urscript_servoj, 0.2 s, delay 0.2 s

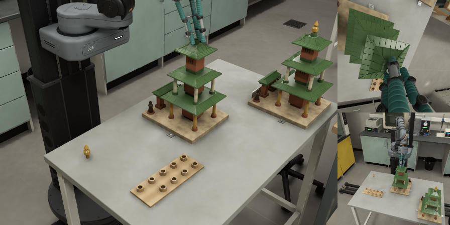R joints -29 3 -9 128 -25 51 -130, 486 170 335, 34 1 -94, 46 87 18, 25. Torso joints 828. Camera 1225 -765 856, -56 60 -57, 73 68 0
servoj([-0.5030, 0.0493, -0.1634, 2.2390, -0.4409, 0.8826, -2.2761])
rq_move(205)
set_torso([0.828])

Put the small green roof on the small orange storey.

servoj([-0.4972, 0.0401, -0.1549, 2.2390, -0.4362, 0.8834, -2.2945])
rq_move(221)
